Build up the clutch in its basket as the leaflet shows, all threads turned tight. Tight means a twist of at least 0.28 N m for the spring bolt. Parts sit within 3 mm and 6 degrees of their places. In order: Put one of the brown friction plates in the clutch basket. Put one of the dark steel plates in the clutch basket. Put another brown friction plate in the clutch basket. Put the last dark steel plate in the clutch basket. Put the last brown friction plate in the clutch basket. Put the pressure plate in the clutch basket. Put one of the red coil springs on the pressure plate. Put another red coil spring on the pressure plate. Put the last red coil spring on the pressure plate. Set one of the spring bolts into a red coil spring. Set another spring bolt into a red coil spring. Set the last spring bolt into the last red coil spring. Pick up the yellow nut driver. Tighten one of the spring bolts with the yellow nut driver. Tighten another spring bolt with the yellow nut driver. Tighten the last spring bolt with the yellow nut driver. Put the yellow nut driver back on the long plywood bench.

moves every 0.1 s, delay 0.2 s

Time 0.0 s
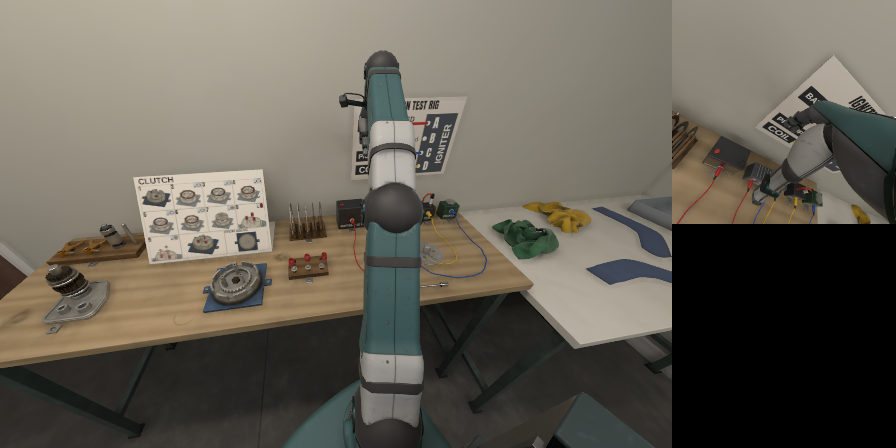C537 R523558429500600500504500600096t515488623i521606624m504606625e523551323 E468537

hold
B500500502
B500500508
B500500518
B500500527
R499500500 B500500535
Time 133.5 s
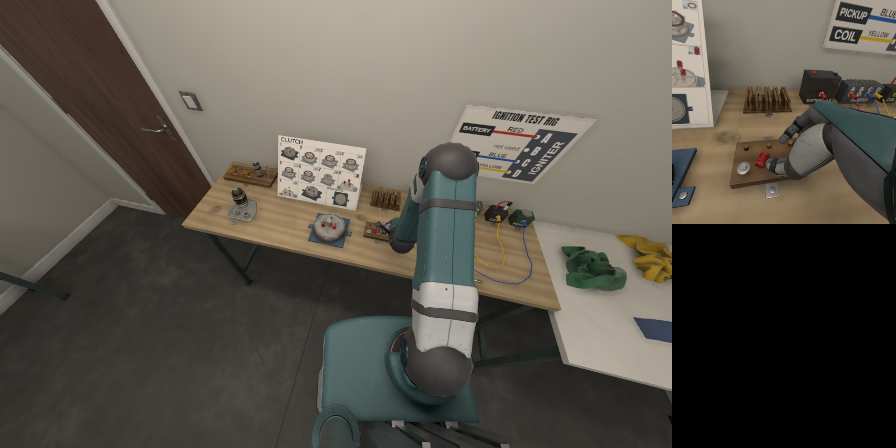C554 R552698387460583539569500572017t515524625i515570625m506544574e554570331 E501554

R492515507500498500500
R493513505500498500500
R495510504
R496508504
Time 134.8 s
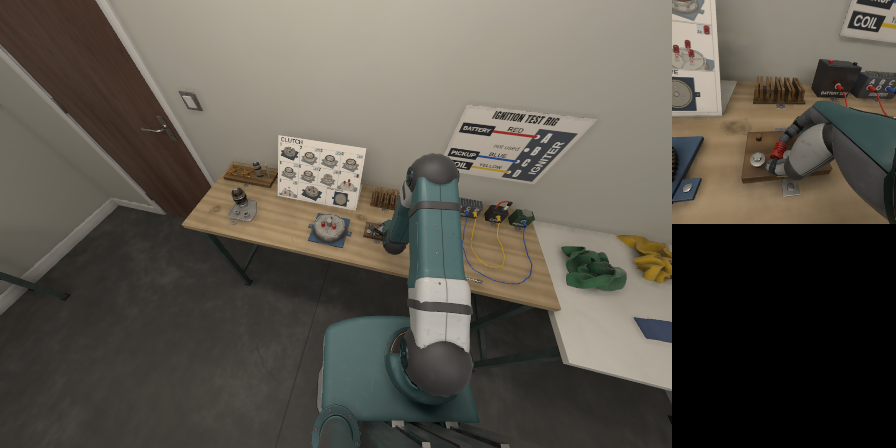C554 R547708391458583537566500575014t515526625i515568625m506544574e551579336 E501554

Rt500505500
Rt501503499i501497499m500500499
Rt501506498i501494498m500500497
Ri501494498
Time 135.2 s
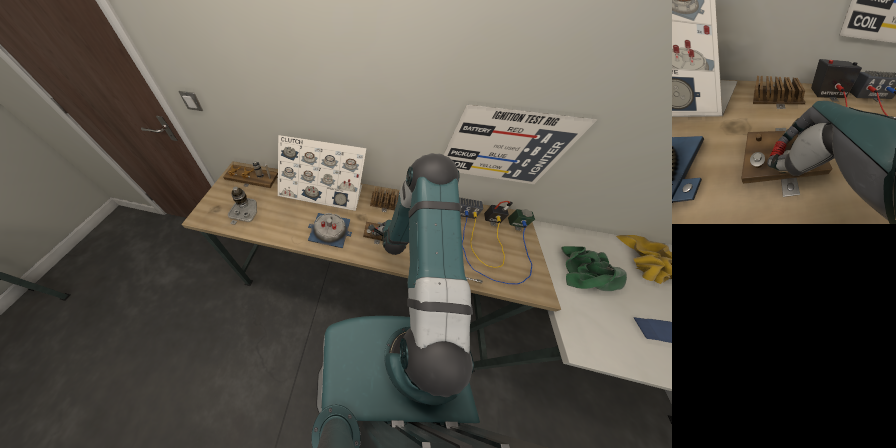C554 R547708391458583537566500575009t515530625i515565626m506544574e551579336 E501554

Rt500508498i501493498m500500497
Rm500500497
Rm500500497
Rm500500497
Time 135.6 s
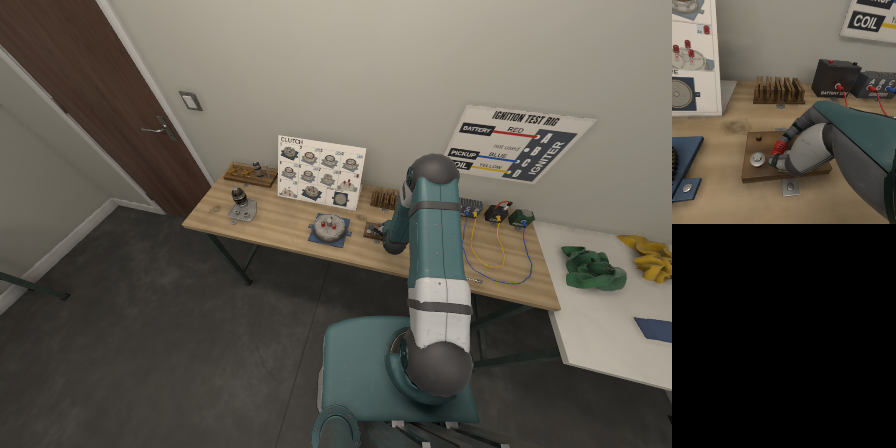C554 R547708391458583537566500575007t515532624i516563625m506544570e551579336 E501554

R500499500
R499495501t501507498m500500497
R498489502
R497480503500499500500m500500497
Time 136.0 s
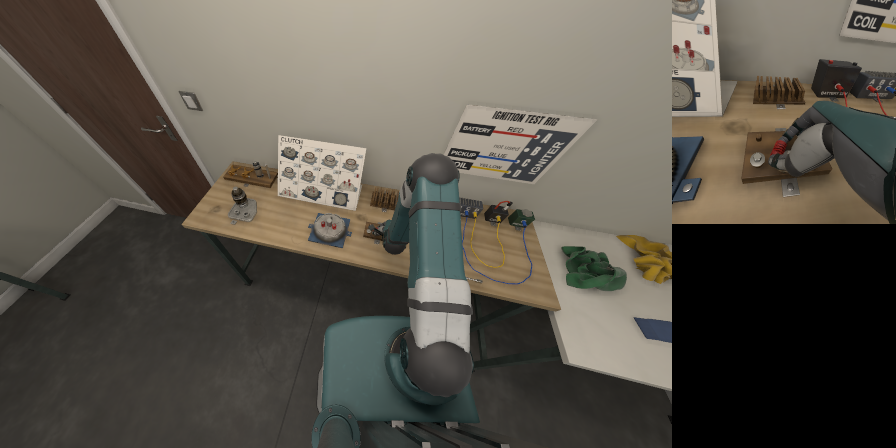C554 R547708391458583537566500575007t515532624i516563625m507544567e551579336 E501554

R497474502500498499500
R494476498500492493500
R490483496500486486500m500501499
R488491493501481482500
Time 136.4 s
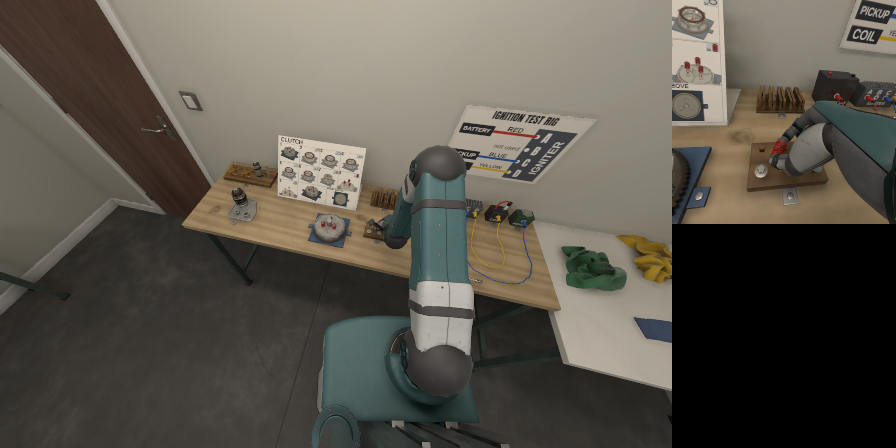C554 R545698391460585535562497578007t515532624i516563625m507544564e550570331 E501554

R487497492501479479500
R487501491501478478500t501505499i500494499
R487502491502478478500t501503500i500497500m500500501
R486502490502478479500m500499503
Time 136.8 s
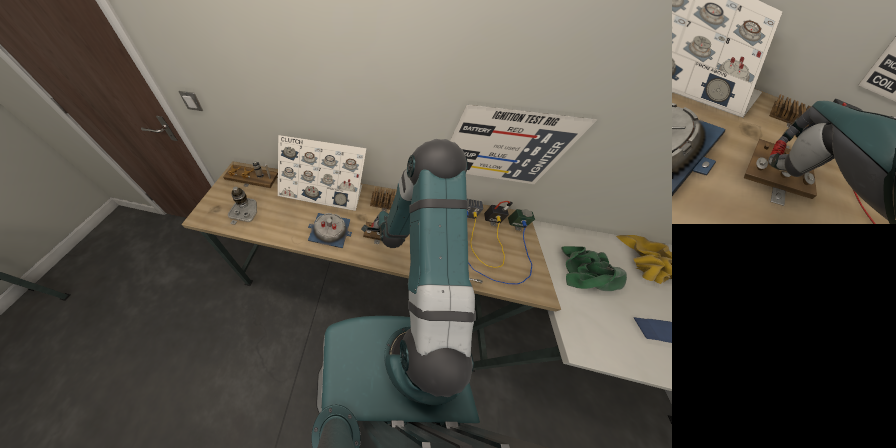C554 R541697388478594526532482593008t515532624i515564625m507545563e546567330 E501554

R486501490502478479500t500504499
R486501490502479479500m500500503
R486502489502479479500
R487503489503478478500
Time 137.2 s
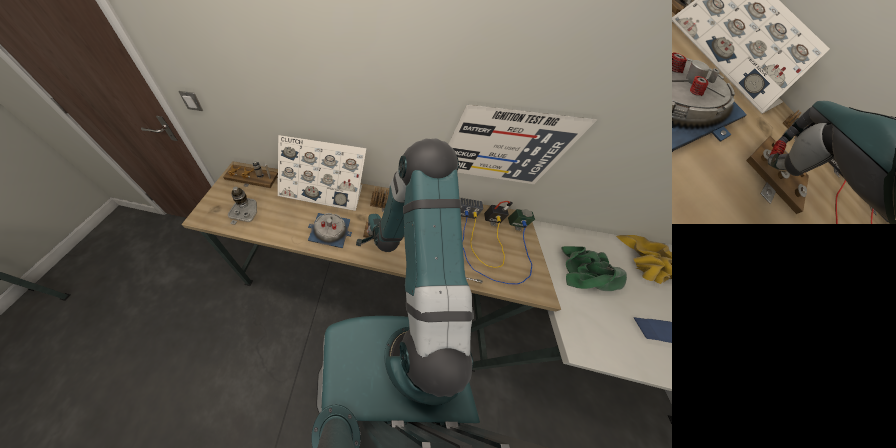C554 R536697383501597526494474596008t515531624i515564626m507544566e542566329 E501554

R487503489504478478500
R487503488504479478500
R487503488504479479500
R487503488504479478500
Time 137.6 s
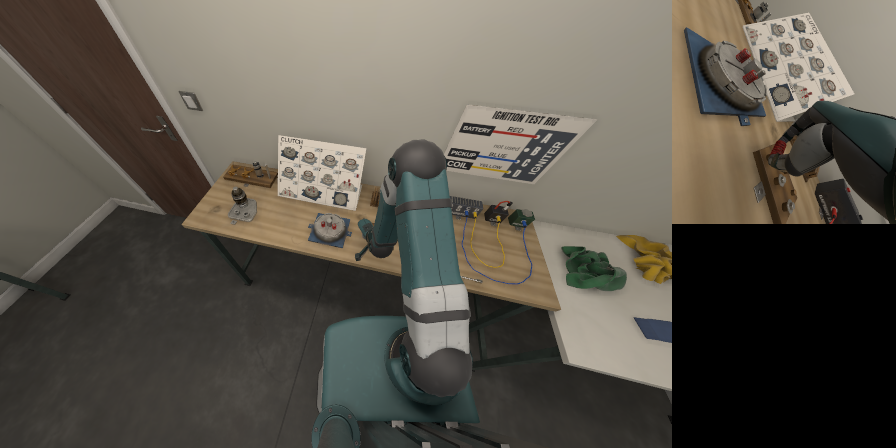C554 R532698379523591535456478587008t515531624i515564626m507544567e537567330 E501554

R488504489505479478500
R488508489505479479500
R489513489505481480500
R493520492504487487500
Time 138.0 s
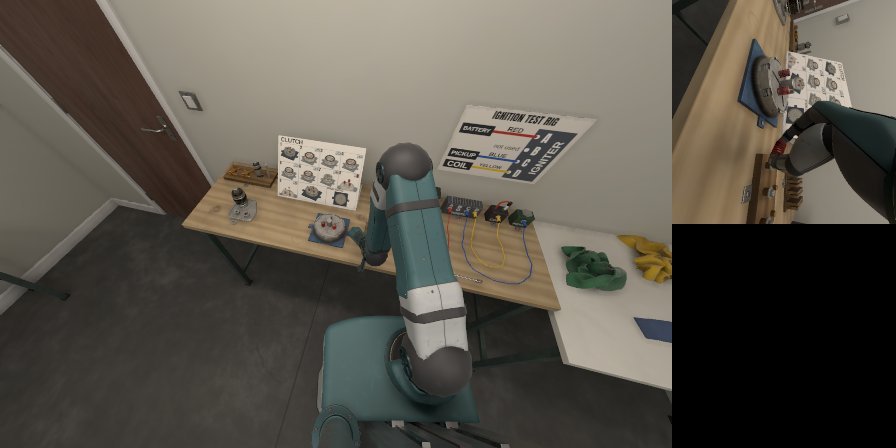C554 R527700375537578550426492567008t515531624i515564626m507544567e531570331 E501554

R497524496502494494500
R499522499
R500516499
R500509499
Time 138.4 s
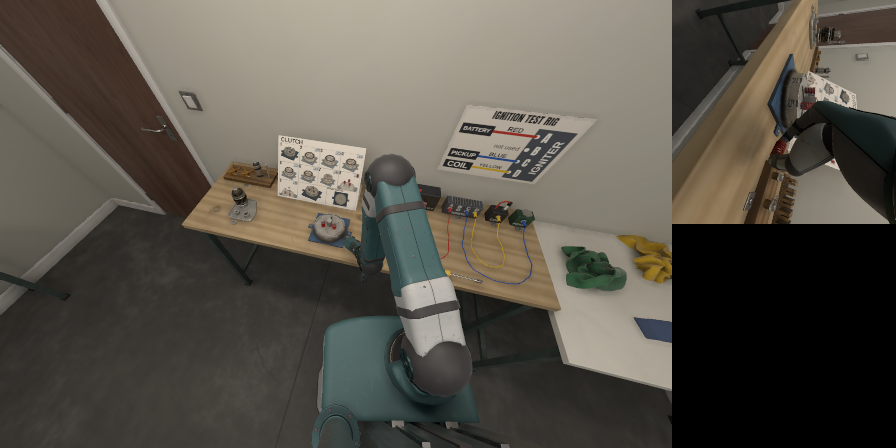C554 R526709373540571558418500557008t515531624i515564626m507544567e528581335 E501554

R500504500
hold
hold
hold
